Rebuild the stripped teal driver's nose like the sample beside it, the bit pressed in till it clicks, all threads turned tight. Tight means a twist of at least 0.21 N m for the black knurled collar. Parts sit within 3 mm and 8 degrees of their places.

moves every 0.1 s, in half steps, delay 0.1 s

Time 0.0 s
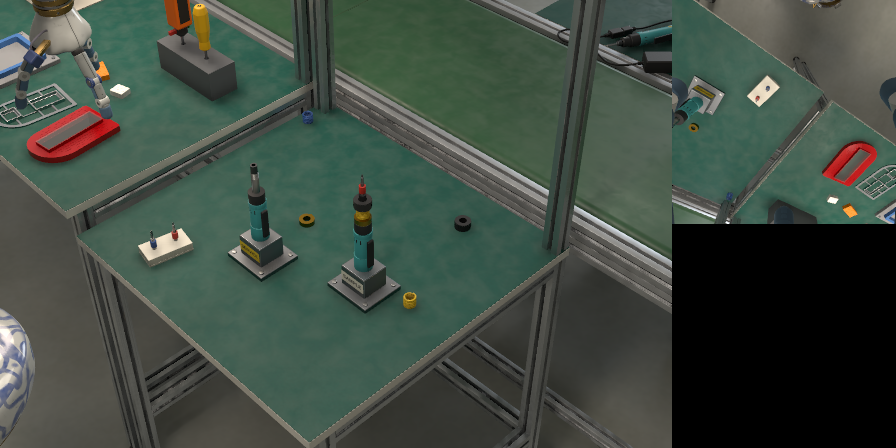C541 R390734599499600499427500568142t500418647i571541647m429541647e355677526

hold
B502498499
B508494495
B517488491
B526482487
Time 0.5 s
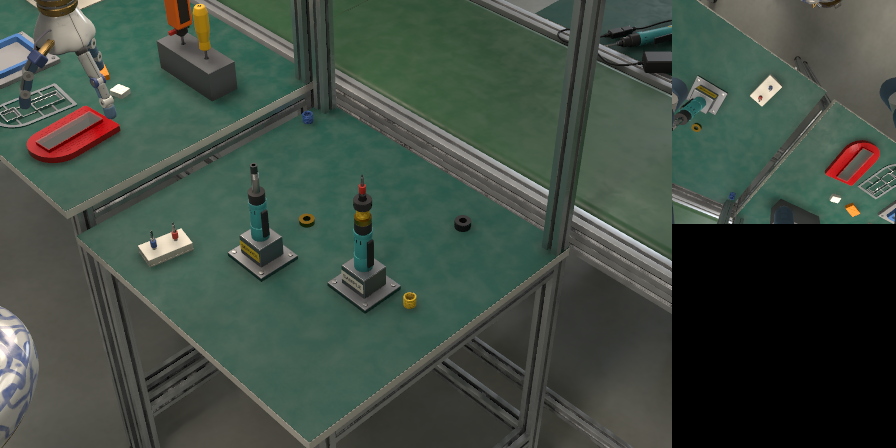C541 R394734598500600499427500569142t500418647i571541647m429541647e356677526

B532477483
B537473480
B540470478
B542468477
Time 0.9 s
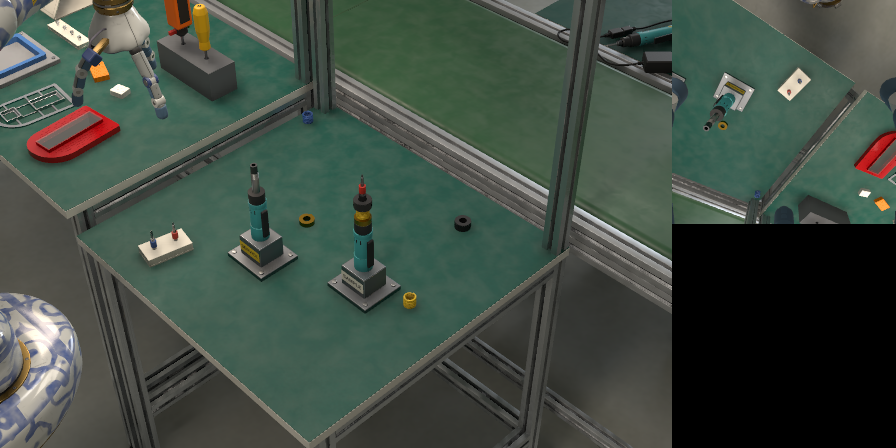C541 R416734598499600499431500572142t500418647i571541647m429541647e373677528

B542468477
B540470478
B537473480
B532477483
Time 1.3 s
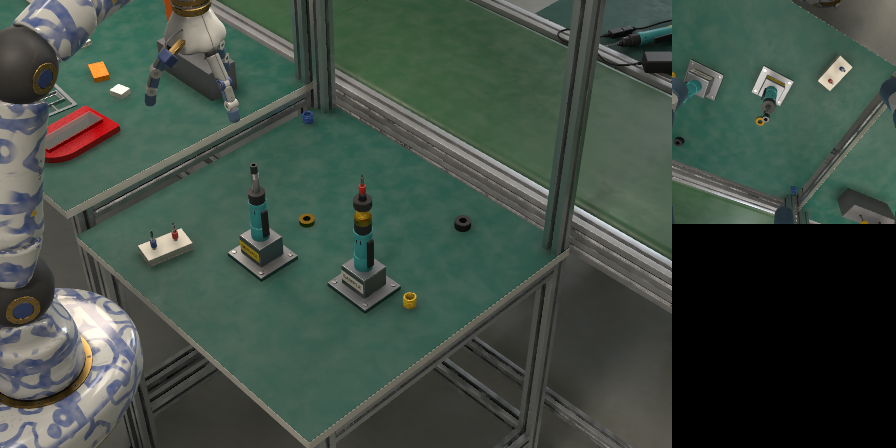C541 R445734596499600499436500577142t500418647i571541647m429541647e397677529

B525482486
B517487490
B509493495
hold
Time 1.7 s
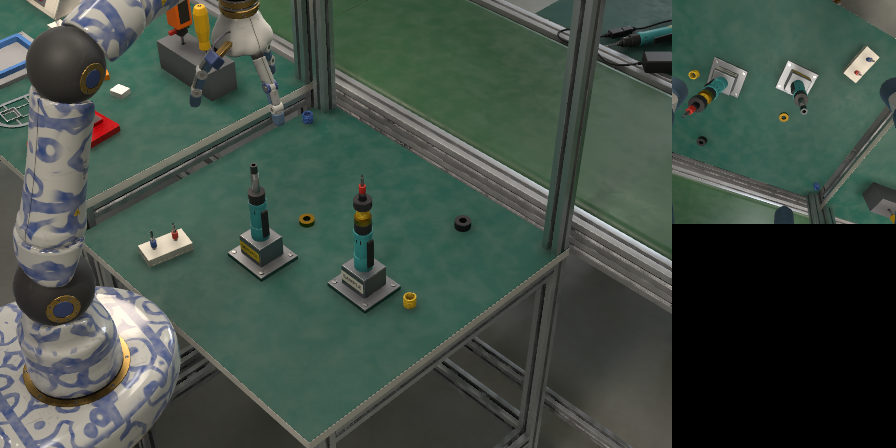C541 R460734594499600500439500579142t500418647i571541647m429541647e412677528

hold
hold
hold
hold
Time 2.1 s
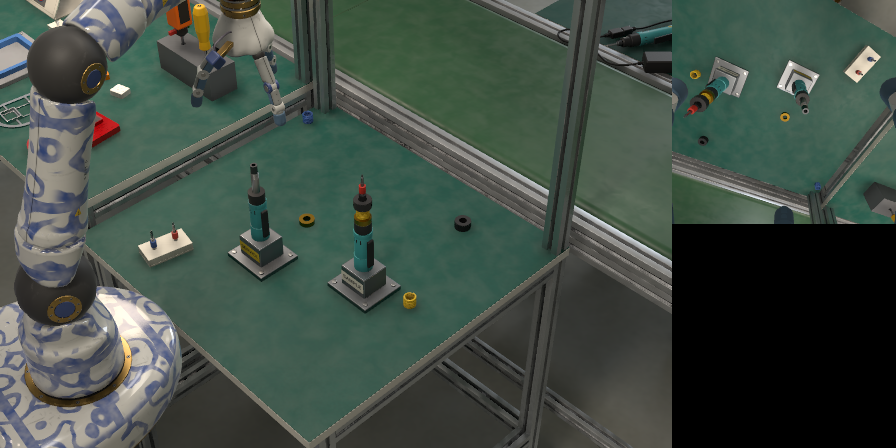C541 R460734594499600500439500579142t500418647i571541647m429541647e413677528

hold
R504504511500498500500t500503500i497498500m503499500
R511510523t500509500i493496500m507496500
R516516535500496500500t500512500i490494500m510494500
R519518543501494498500t500510500i491495500m509494500
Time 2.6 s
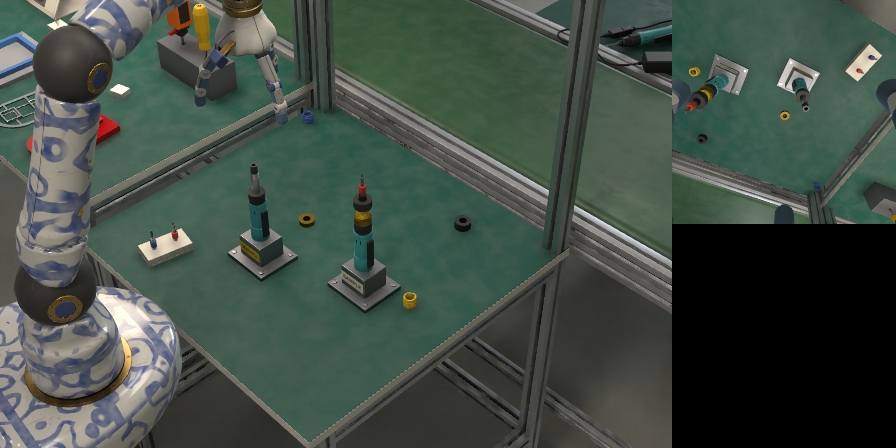C541 R461735596499600499438500579140t500422647i567539647m433539647e415678530

R521520548501492498500t500507500i491495500m509495500
R522522554500492500500t500506500i491495500m509495500
R524524555502494501500t500505500i491495500m509495500
R525526553503494499500t500506500i491495500m509495500
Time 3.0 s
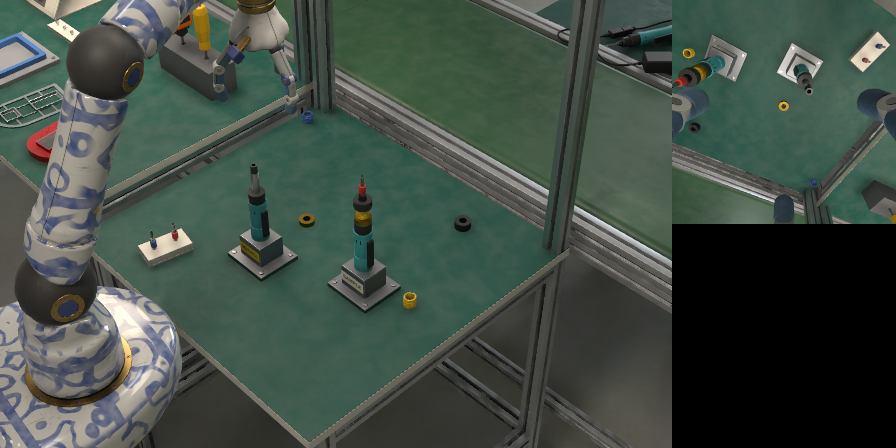C541 R466739606499600499434500575114t500434647i556532647m444532647e424682537

R522528551501494498500t500507500i491495500m509495500
R522530551501494498500t500508500i491494500m509495500
R522534549501494498500t500508500i490494500m510494500
R522536546503494499500t500508500i490494500m510494500
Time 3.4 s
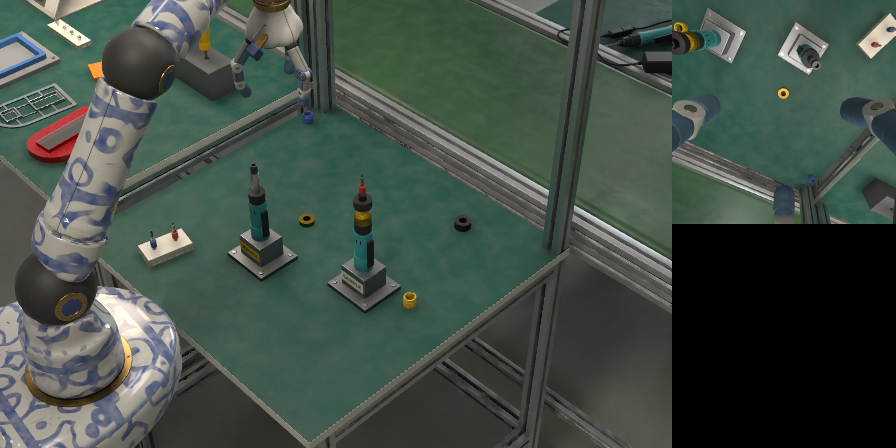C541 R470744616500600499431500573095t500441647i546527647m454527647e432689546

R521540544503492499500t500508500i490494500m510494500
R520544541500492500500t500508500i489494500m511494500
R517548538500494500500t500510500i490494500m510494500
R515550537501494498500t500512499i495497499m505497499
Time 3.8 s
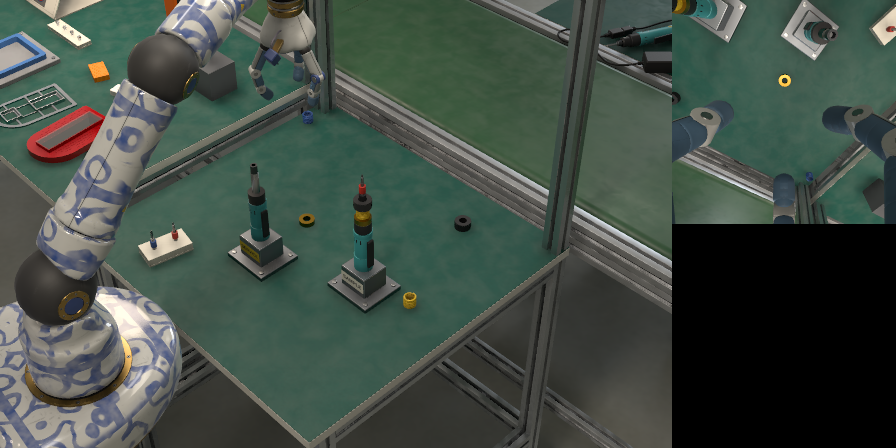C541 R475754627500600499427500568067t500452647i533519647m467519647e437697555

R513552531501494498500t500512499i496498499m504498499
R513554529501494498500t500506500
R510556525502494501500t500505499i489494497m511494497
R510558521502494501500t500501500i499500500m501499500
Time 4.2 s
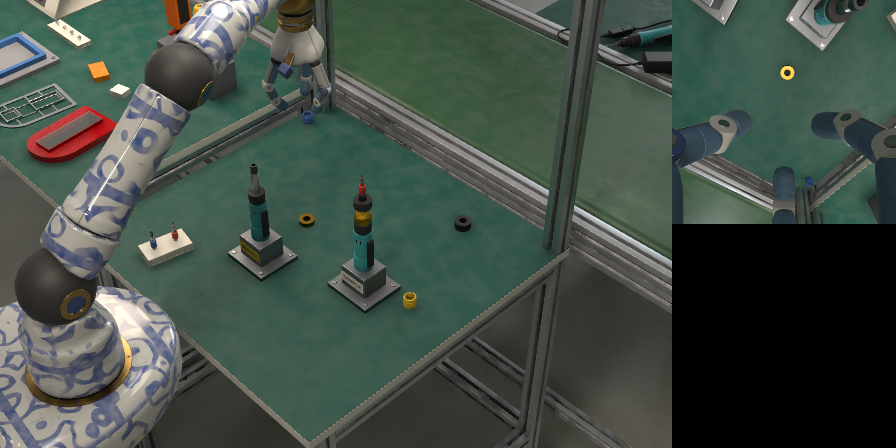C541 R478765634500600499424500565049t500465646i527515646m473516646e441705562

R508560515501492498500t500502500i499500500m501499500
R507562513501492498500t500511497i490494496m510494496
R504562511500494500500t500501500i503501501m497501501
R504562506500494500500t500502500i500499500m501500500
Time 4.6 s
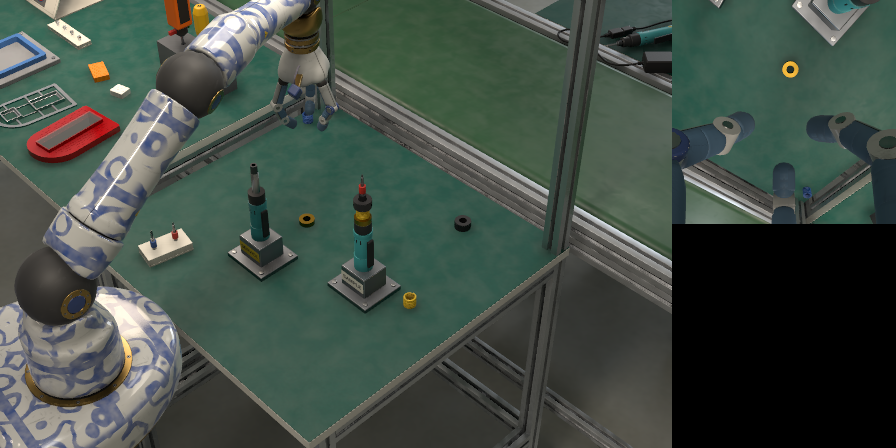C541 R480778638500600500421500561038t500469646i522513645m478513645e443710565

R503562504501494498500t500497502i508504503m492504503
R502562501501494498500
R500562500500494500500m496502501
R498564499500494500500i501501500
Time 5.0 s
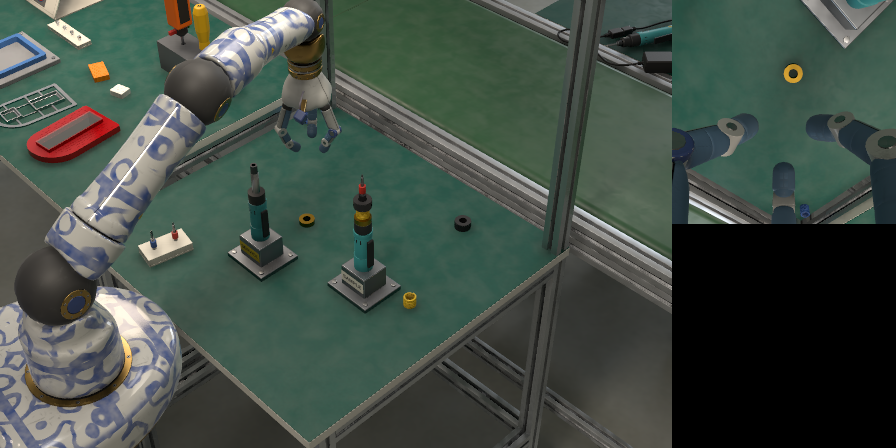C541 R480792639500600500418500557042t500470646i525514646m476514646e446714567

R500562500502494501500
R500560500
R500554500500498500500
R500546500
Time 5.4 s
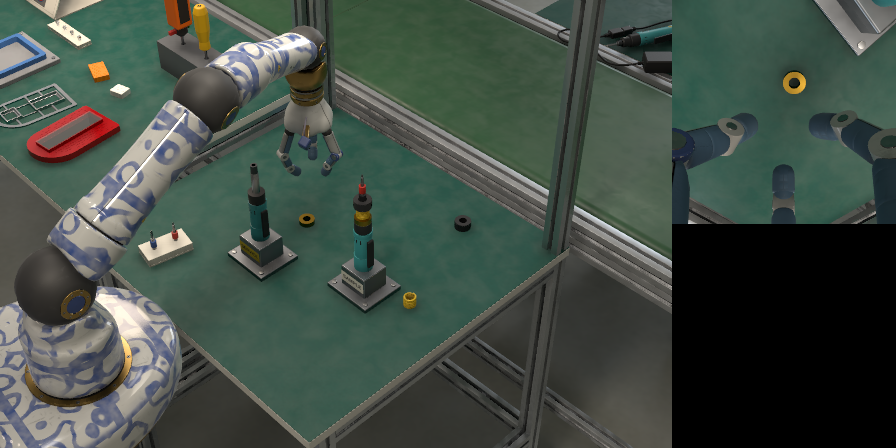C541 R480804639500600500416500554044t500470647i526515647m474515647e448719568

R500536500
R500524500
R500512500
hold
